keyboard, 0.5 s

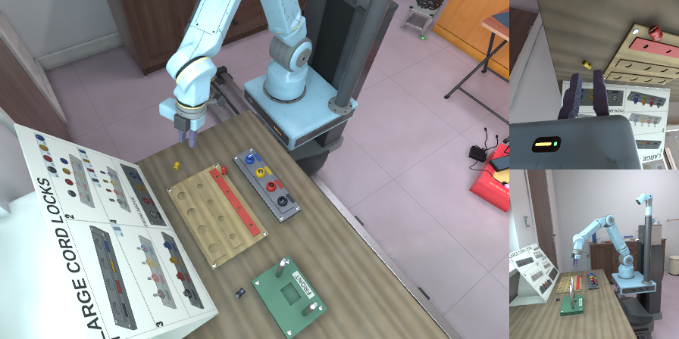R -137 619 470, -12 97 -22, 87 0 -49, 19. Base. Camera 695, 3 85 53, 100 -4 0

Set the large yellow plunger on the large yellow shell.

> a28 f22 s7 k15 q22 j4
